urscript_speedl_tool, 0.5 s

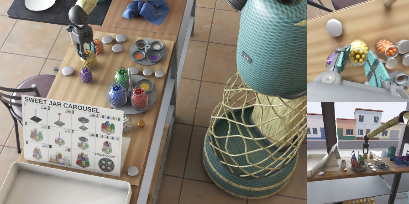R -361 1478 1414, 0 100 -1, 68 1 73, 49. Base. Camera 2388, -2 80 60, 100 3 0

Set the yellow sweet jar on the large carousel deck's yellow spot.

speedl(in_tool([-0.003, -0.001, -0.077, 0.00, 0.00, 0.00]), a=5)
rq_move(177)
set_base([0.000, 0.000, 0.000])
